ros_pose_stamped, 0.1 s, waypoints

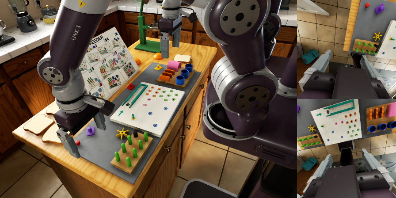R 336 -85 314, 0 0 -100, 0 -100 0, 94. L 383 361 237, 0 0 -100, 0 -100 0, 94. Base. Camera 56 564 640, 41 -66 -63, -87 -48 -6
right_pose: {position: {x: 0.3362, y: -0.0849, z: 0.3142}, orientation: {x: -1.000, y: 0.000, z: 0.000, w: 0.000}}
right_gripper: {position: 0.0940}
left_pose: {position: {x: 0.3828, y: 0.3608, z: 0.2375}, orientation: {x: -1.000, y: 0.000, z: -0.001, w: 0.000}}
left_gripper: {position: 0.0940}
base: {forward: 0.0000, left: 0.0000, turn_left: 0.000}

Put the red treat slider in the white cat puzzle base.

right_pose: {position: {x: 0.3411, y: -0.0817, z: 0.3130}, orientation: {x: -1.000, y: 0.000, z: 0.001, w: 0.000}}
left_pose: {position: {x: 0.3869, y: 0.3641, z: 0.2348}, orientation: {x: -1.000, y: 0.000, z: 0.001, w: 0.000}}
base: {forward: 0.0003, left: 0.0003, turn_left: 0.000}
